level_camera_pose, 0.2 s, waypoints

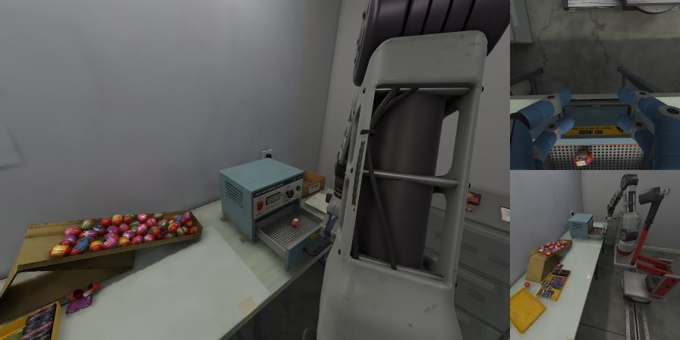R 277 442 496, 0 100 -1, -78 0 -63, 54, tips 19 -35 146, 18 35 147, -18 35 147, -18 -35 146. Base. Camera 592, 0 38 92, 100 0 0
R569610374500600499422500437054t500500500i500500500m500500500r500500500 B500500500

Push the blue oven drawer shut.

R572621370500600499422500437054i500499500r500499500
